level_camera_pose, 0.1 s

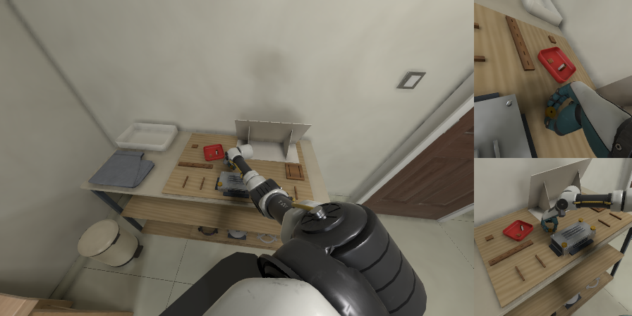R -32 733 645, 0 100 0, -55 0 84, 21, tips 15 29 124, 24 65 125, 6 65 125, -10 40 66, -22 39 59. Base. Head -39 45. Camera 760, 0 71 70, 100 0 0
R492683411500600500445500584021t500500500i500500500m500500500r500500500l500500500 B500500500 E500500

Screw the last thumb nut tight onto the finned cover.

R492683411500600500445500584014t501508498i499496499m500497499l501500500
